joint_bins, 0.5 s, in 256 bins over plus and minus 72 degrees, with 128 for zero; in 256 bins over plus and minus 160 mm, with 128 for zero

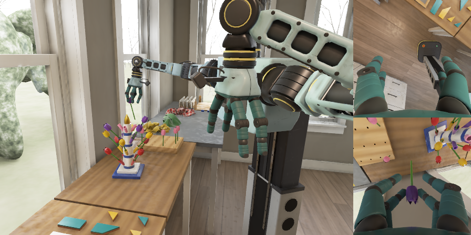R joints 134 96 -121 67 -89 91 101, 372 -661 333, 20 8 -98, 61 77 19, 40, tips 19 -28 131, 19 28 131, -19 18 132, -19 -19 131. L joints 126 91 -92 133 -67 114 -44, 297 331 447, 0 0 -100, 0 -100 0, 112, tips 19 66 131, 19 -66 131, -19 -66 131, -19 66 131. Torso joints 812. Base. Camera 537 721 604, -29 -92 -26, -96 30 1

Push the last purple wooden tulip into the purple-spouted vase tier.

107 100 124 118 166 123 141 93 128 128 128 128 128 128 128 128 128 128 128 128 128 128 128 128 128 128 128 255 128 128 128 128 128 128 128 128 128 128 128 128 128 128 128 128
